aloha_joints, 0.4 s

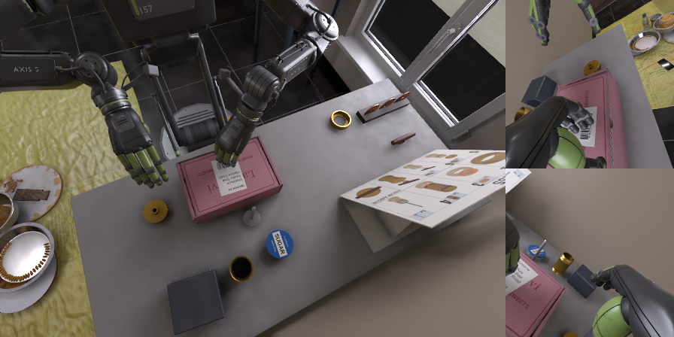R joints 91 54 -102 134 22 -70 89, 481 -146 193, 38 5 -93, 92 12 38, 96, tips 15 -13 123, 21 106 124, 4 106 125, -13 107 122, -28 104 102. L joints 62 34 -66 103 70 -68 -2, 467 47 109, -3 6 -100, -44 89 7, 50, tips 15 -14 125, 21 -80 125, 5 -80 126, -12 -80 122, -28 -82 110. Torso joints 424. Base. Camera 769 -40 721, -33 18 -92, 38 93 5
[1.081, 0.594, -1.157, 1.791, 1.222, -1.187, -0.036, 0.53, 0.015, -0.014, 0.125, 0.021, -0.080, 0.125, 0.005, -0.080, 0.126, -0.012, -0.080, 0.122, -0.028, -0.082, 0.110, 1.584, 0.947, -1.780, 2.332, 0.382, -1.229, 1.546, 1.00, 0.015, -0.013, 0.123, 0.021, 0.106, 0.124, 0.004, 0.106, 0.125, -0.013, 0.107, 0.122, -0.028, 0.104, 0.102, 0.424, 0.000, 0.000, 0.000]

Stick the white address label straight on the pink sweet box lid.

[1.132, 0.748, -1.064, 1.860, 1.383, -1.270, -0.114, 1.00, 0.015, 0.012, 0.123, 0.021, -0.104, 0.125, 0.004, -0.106, 0.125, -0.012, -0.103, 0.122, -0.028, -0.105, 0.103, 1.583, 0.946, -1.780, 2.332, 0.382, -1.230, 1.546, 1.00, 0.015, -0.013, 0.123, 0.021, 0.106, 0.124, 0.004, 0.106, 0.125, -0.013, 0.106, 0.122, -0.029, 0.104, 0.102, 0.424, 0.000, 0.000, 0.000]
